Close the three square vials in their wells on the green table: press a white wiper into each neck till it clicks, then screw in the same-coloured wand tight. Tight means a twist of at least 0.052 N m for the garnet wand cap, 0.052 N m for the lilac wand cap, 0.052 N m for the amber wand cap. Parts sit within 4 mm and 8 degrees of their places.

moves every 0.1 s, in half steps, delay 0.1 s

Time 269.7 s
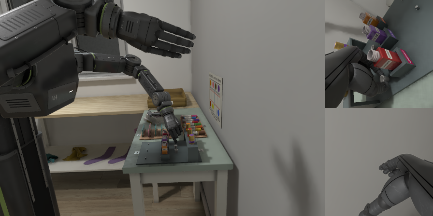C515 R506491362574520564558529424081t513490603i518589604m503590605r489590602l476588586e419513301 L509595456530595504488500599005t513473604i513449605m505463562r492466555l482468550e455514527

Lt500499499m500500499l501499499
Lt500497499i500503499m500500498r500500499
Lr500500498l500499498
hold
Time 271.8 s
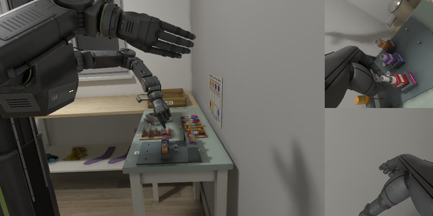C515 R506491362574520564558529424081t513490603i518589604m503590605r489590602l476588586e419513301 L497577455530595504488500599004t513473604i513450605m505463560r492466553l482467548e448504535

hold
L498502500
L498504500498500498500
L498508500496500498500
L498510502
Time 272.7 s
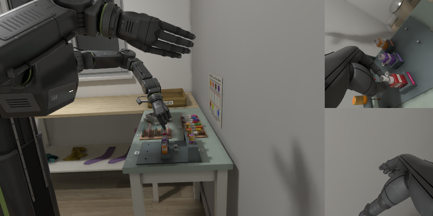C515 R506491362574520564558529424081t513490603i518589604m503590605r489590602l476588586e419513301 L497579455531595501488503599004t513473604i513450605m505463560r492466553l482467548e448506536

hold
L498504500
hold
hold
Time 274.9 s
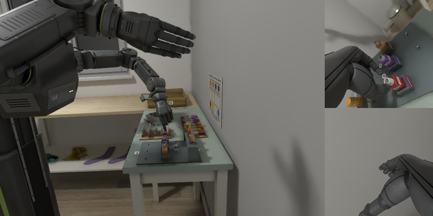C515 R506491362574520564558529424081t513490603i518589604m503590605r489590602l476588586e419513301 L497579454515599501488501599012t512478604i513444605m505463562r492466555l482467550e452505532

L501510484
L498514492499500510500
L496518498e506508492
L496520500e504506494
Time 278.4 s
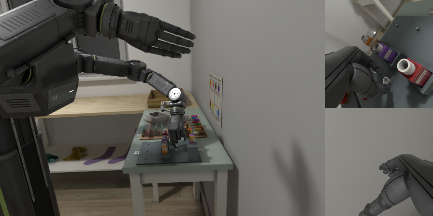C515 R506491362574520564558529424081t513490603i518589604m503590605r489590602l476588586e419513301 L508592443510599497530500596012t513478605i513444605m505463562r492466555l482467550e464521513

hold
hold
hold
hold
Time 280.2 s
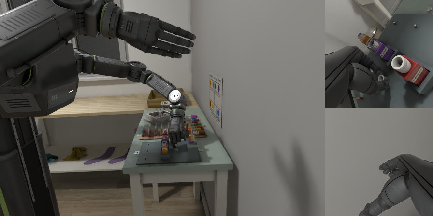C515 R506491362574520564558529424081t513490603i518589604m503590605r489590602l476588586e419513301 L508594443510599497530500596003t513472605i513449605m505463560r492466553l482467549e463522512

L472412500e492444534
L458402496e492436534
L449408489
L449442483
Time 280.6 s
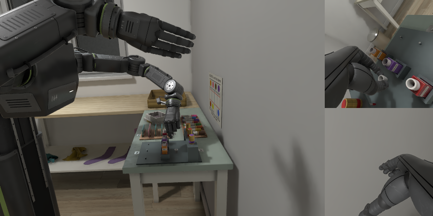C515 R506491362574520564558529424081t513490603i518589604m503590605r489590602l476588586e419513301 L503581442510599497529500596003t513472605i513449605m505463560r492466553l482467549e462514517

L455476479
L471500486
L484504491
hold
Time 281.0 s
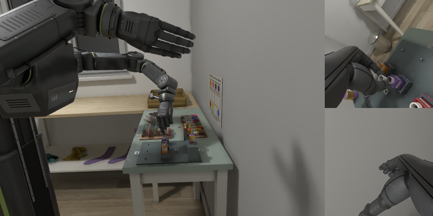C515 R506491362574520564558529424081t513490603i518589604m503590605r489590602l476588586e420513301 L497577440510599497529500596003t513472605i513449605m505463560r492466553l482467549e461509520

L496500500
hold
hold
L498500502506500498500
L498502502512500497500
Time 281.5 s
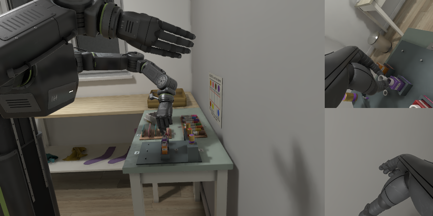C515 R506491362574520564558529424081t513490603i518589604m503590605r489590602l476588586e420513301 L497577439510599497530500596003t513472605i513449605m505463560r492466553l482467549e461510520

L498506502516500495500
L498508500516500493500
L498512498514500495500
L498512498512500497500
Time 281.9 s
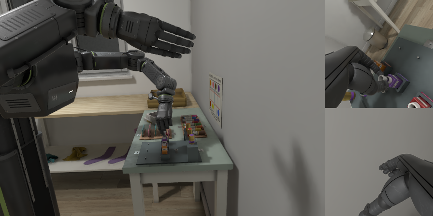C515 R506491362574520564558529424081t513490603i518589604m503590605r489590602l476588586e420513301 L497578440512599505529492595003t513472605i513449605m505463560r492466553l482467549e463508518

L498514500
L498512500504500498500
hold
hold
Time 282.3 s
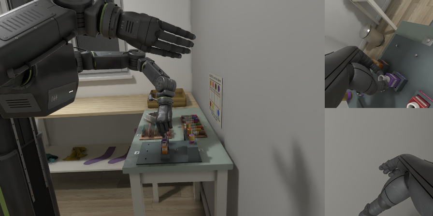C515 R506491362574520564558529424081t513490603i518589604m503590605r489590602l476588586e420513301 L497580439513599509529487595003t513472605i513449605m505463560r492466553l482467549e464507516

L496502502
hold
hold
hold
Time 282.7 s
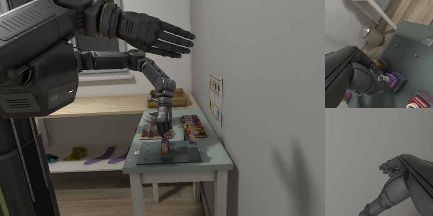C515 R506491362574520564558529424081t513490603i518589604m503590605r489590602l476588586e420513301 L497581439514599509529487595003t513472605i513449605m505463560r492466553l482467549e464507515

Lt500499500i500501500
Lt500501500i500501500
Li500499500
Lt500502500i500498500
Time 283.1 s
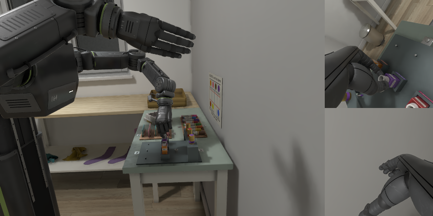C515 R506491362574520564558529424081t513490603i518589604m503590605r489590602l476588586e420513301 L496581439514599509529487595004t513473605i513449606m505463560r492466553l482467549e464507515

Lt500502500i500497500
Lt500503500i500496500
Lt500505500i499495500m500500501r500500501
Lt500504500i499497500l500500501
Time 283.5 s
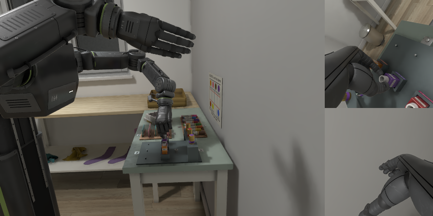C515 R506491362574520564558529424081t513490603i518589604m503590605r489590602l476588586e420513301 L497581439514599509529487595007t513475605i513447605m505463560r492466553l482467549e464507516

Lr500500502
Lm500500501
L500494502498498502500
L502486502494494508500
L500482498491490512500
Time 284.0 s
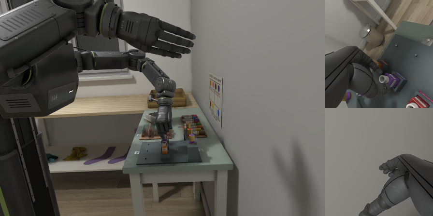C515 R506491362574520564558529424081t513490603i518589604m503590605r489590602l476588586e420513301 L497581439513599509529487595013t513479605i512444605m505463562r492466555l482467550e464507516

L499482488489488515500
L497488482489488515500
L495496476489486515500
L495504478489488513500
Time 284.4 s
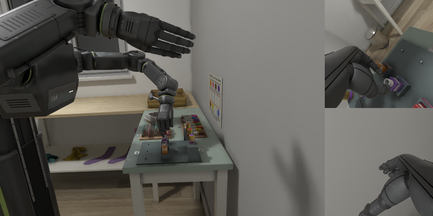C515 R506491362574520564558529424081t513490603i518589604m503590605r489590602l476588586e420513301 L497578437505600504524495597013t513479605i512444605m505463562r492466555l482467550e464508516

L495510486
L496514494e505510490
L496518500t500499500
L498524502t500498499
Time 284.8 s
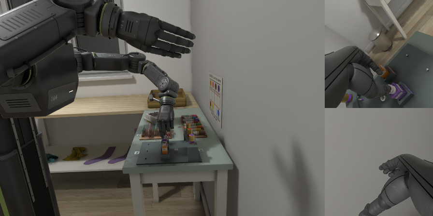C515 R506491362574520564558529424081t513490603i518589604m503590605r489590602l476588586e420513301 L496579435500600500519500598014t512480605i512444605m505463562r492466555l482467550e464511515

L498530502
L498534502t501496499
L498534502
L498534502
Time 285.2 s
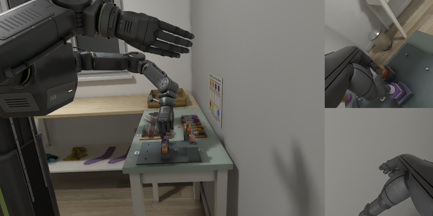C515 R505491362574520564558529424081t513490603i518589604m503590605r489590602l476588586e419513301 L496580435501600501519499598014t512480603i512444605m505463562r492466555l482467550e464510514

L498534502t501496501
Lt502496502
Lt502495502
hold
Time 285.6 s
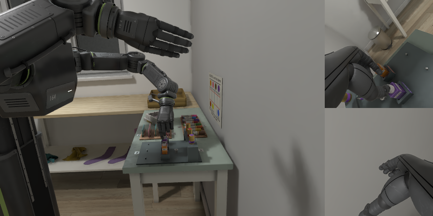C515 R505491362574520564558528424081t513490603i518589604m503590605r489590602l476588586e420513301 L496580435502600502519498598014t511479604i512444605m505463562r492466555l482467550e465510514

hold
L502516502496502502500t503495501
L510500501494502500500
L538490496492502492500
L563490491491502483500e509506482
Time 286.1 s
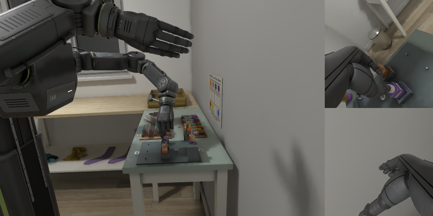C515 R505491362574520564558529424081t513490603i518589604m503590605r489590602l476588586e420513301 L496579435502600502519498598012t513478605i512444605m505463562r492466555l482467550e464510514

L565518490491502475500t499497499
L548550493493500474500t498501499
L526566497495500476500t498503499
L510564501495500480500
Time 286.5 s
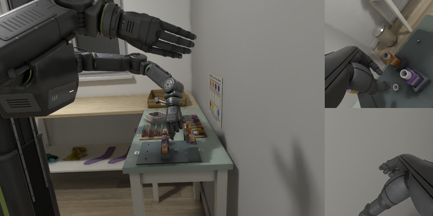C515 R506491362574520564558529424081t513490603i518589604m503590605r489590602l476588586e419513301 L505580433510599498520500598008t514474605i512444605m505463562r492466555l482467550e466512512

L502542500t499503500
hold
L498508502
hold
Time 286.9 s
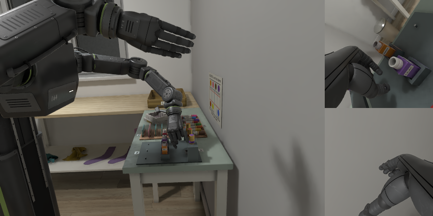C515 R506491362574520564558529424081t513490603i518589604m503590605r489590602l476588586e419513301 L508589433520598496520500598012t513478605i512444605m505463562r492466555l482467550e465517511

hold
hold
L502500500499498486500
L508502498495496474500e497486510
L510502499494496462500
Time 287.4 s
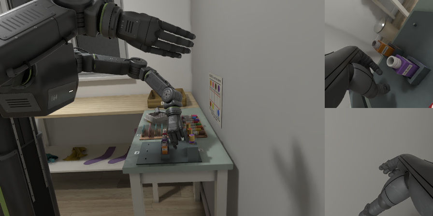C515 R506491362574520564558529424081t513490603i518589604m503590605r489590602l476588586e419513301 L508590433522598496519500598012t513478605i512444605m505463562r492466555l482467550e465517512

L512502499492496458500
L512502499492496456500e497484510
L510502497490496455500e489516515
L510502495490496455500
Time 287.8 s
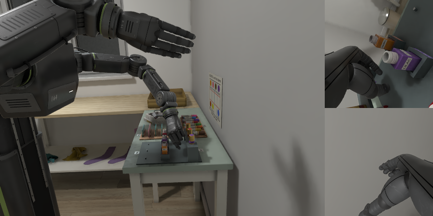C515 R506491362574520564558529424081t513490603i518589604m503590605r489590602l476588586e419513301 L511590433542590494517499599012t513478605i512444605m505463562r492466555l482467550e464514513

L508502494490498459500
L508500498494498470500
L506498502497498480500
hold
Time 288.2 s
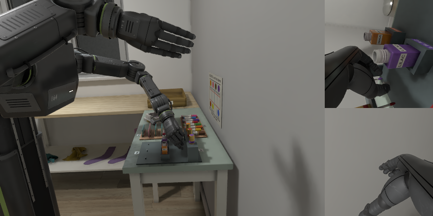C515 R506491362574520564558529424081t513490603i518589604m503590605r489590602l476588586e419513301 L513590432559580491515500599012t513478605i512444605m505463562r492466555l482467550e460523518

hold
hold
hold
hold
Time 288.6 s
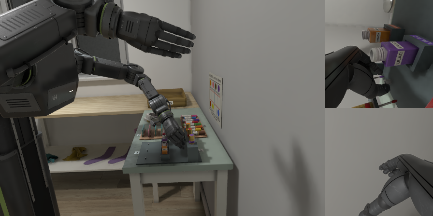C515 R506491362574520564558529424081t513490603i518589604m503590605r489590602l476588586e419513301 L514590432564576491514500599012t513478605i512444605m505463562r492466555l482467550e459525519

L494496502498512498500
L488490501498524496500
L484486501498534496500
L484484503498536494500
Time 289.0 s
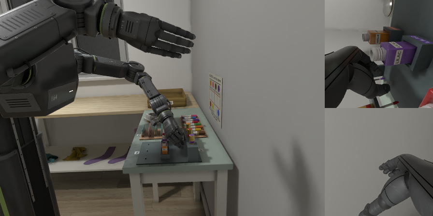C515 R506491362574520564558529424081t513490603i518589604m503590605r489590602l476588586e419513301 L513590432564576486522500598012t513478605i512444605m505463562r492466555l482467550e460523518

L488482507498536494500
L489482511498534494500e536384436
L491486512498526496500e523420449
L494492508e512458469
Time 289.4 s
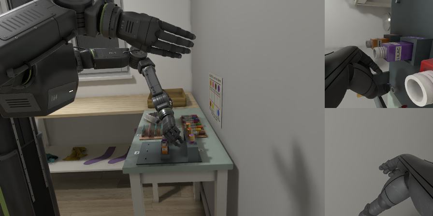C515 R506491362574520564558529424081t513490603i518589604m503590605r489590602l476588586e419513301 L511587432563573472540500592012t513478605i512444605m505463562r492466555l482467550e466504511

L496496504500506500500e505484486
hold
hold
hold
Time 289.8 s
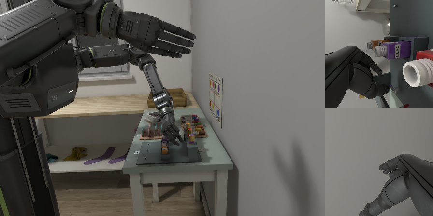C515 R506491362574520564558529424081t513490603i518589604m503590605r489590602l476588586e419513301 L511586432562572469544500590012t513478605i512444605m505463562r492466555l482467550e467499508

hold
Lm500503504r500502505l501502505
Lm500499508r499498509l500498508
Lm499495511r499497510l499498509
Lm499494511r499496511l498497509
Lm499493511r499494510l498496509
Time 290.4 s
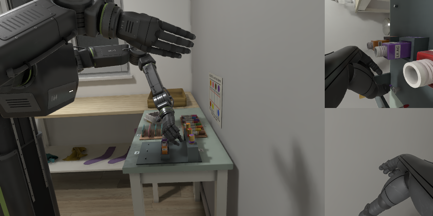C515 R506491362574520564558529424081t513490603i518589604m503590605r489590602l476588586e419513301 L511586432562573470544500590012t513478605i512444605m505463569r491465563l482466557e467499508

Lm500492510r499493510l499495509
Lm500490510r500492510l500493508
Lm500489509r500491509l500492508
Lm500488508r500489509l499491507
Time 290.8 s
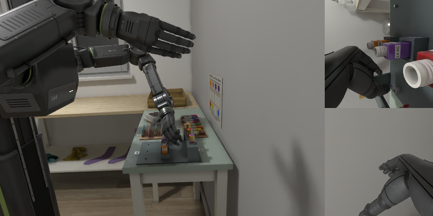C515 R506491362574520564558529424081t513490603i518589604m503590605r489590602l476588586e419513301 L511586432562573470544500590017t513478605i512443605m504454583r490458576l480461568e467499508

Lm500487508r500488508l499490507
Lm500486506r499487507l498489506
Lm500485505r499486506l498488505
Lm500484504r499485504l498488504
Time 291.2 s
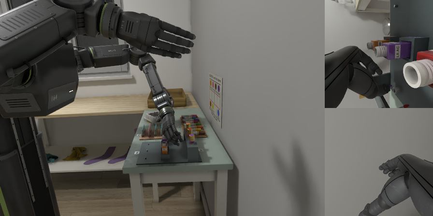C515 R506491362574520564558529424081t513490603i518589604m503590605r489590602l476588586e419513301 L511586432562573470544500590024t513478605i512443606m504439592r490444587l479449577e467499508

Lm500483502r499484503l498487502
Lm500506504r501508504l501506503
Lm500501504r501505504l502506503
Lm500494503r501501504l503506503
